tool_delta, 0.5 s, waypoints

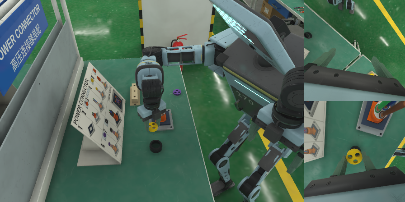R -24 777 719, -1 100 0, 85 1 52, 44. L 289 524 384, 0 100 0, 54 0 -84, 110. Base. Camera 898, -2 66 75, 100 3 0

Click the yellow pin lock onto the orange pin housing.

R579606461499499501490 L500500500 B500500500
